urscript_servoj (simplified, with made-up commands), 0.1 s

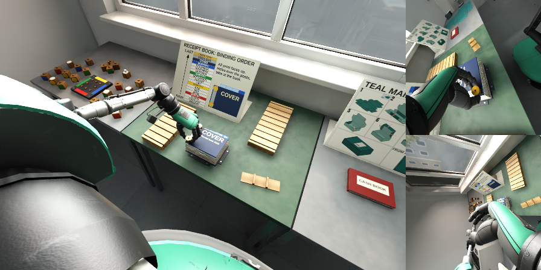R joints 59 74 -50 111 -27 49 -117, 424 -123 1337, -29 92 26, 70 38 -60, 19, tips 15 30 124, 24 64 125, 6 64 125, -10 40 66, -22 39 59. L joints 31 54 -45 66 103 -63 -88, 443 347 838, 0 1 -100, -24 97 1, 20, tips 15 -29 124, 24 -65 126, 6 -64 125, -10 -40 66, -21 -39 59. Torso joints 389. Base. Head 32 50. Camera 72 41 1443, 53 34 -78, 53 -85 -1
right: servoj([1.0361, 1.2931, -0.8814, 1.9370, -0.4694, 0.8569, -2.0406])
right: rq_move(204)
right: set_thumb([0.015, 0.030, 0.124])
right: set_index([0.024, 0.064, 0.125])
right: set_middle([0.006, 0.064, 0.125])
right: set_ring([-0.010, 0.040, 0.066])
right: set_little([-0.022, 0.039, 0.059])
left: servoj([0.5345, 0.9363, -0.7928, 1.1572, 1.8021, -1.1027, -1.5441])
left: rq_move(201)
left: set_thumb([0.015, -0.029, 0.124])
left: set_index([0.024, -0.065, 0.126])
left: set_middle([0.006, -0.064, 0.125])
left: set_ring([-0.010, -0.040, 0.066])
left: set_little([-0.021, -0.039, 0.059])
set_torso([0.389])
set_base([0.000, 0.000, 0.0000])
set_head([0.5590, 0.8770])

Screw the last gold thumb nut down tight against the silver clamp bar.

right: servoj([1.0338, 1.2936, -0.8819, 1.9374, -0.4684, 0.8561, -2.0434])
right: rq_move(205)
right: set_little([-0.021, 0.039, 0.059])
left: servoj([0.5426, 0.9395, -0.8091, 1.1545, 1.8128, -1.0957, -1.5467])
left: rq_move(245)
left: set_thumb([0.016, -0.045, 0.119])
left: set_index([0.022, -0.057, 0.123])
left: set_middle([0.006, -0.058, 0.122])
left: set_ring([-0.010, -0.040, 0.065])
left: set_little([-0.021, -0.039, 0.058])
set_torso([0.390])
set_base([0.000, 0.000, 0.0002])
